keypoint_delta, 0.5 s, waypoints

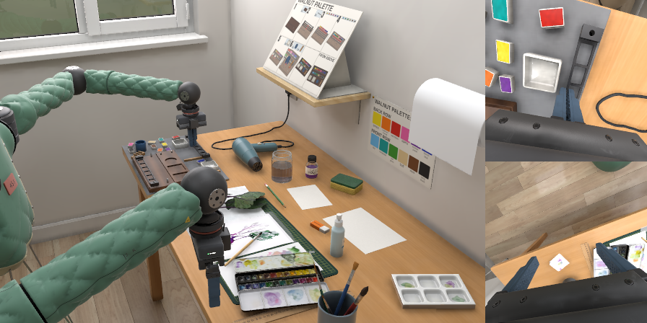R -80 667 848, 0 100 0, -24 0 97, 110. L -215 832 1938, 1 100 -3, 93 0 37, 3. Base. Camera 857, -1 43 90, 100 2 0

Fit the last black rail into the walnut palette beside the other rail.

R500500500 L500476500495501499504501502 B500500500
